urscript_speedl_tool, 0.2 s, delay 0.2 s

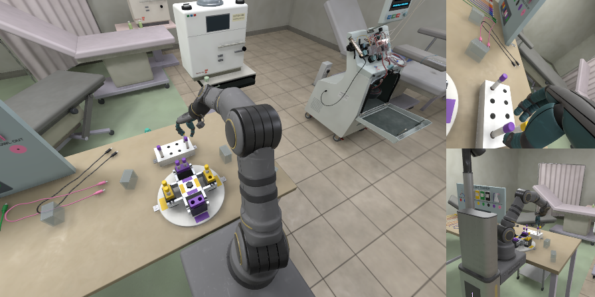R -152 523 536, -1 100 -1, -96 -1 27, 28, tips 12 19 104, 18 60 105, 4 59 105. Base. Camera 672, 0 76 66, 100 0 0

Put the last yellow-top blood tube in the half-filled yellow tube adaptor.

speedl(in_tool([-0.020, 0.027, 0.077, 0.00, 0.00, 0.03]), a=5)
rq_move(164)
set_thumb([0.000, 0.000, 0.000])
set_index([0.000, 0.000, 0.000])
set_middle([0.000, 0.000, 0.000])
set_base([0.000, 0.000, 0.00])
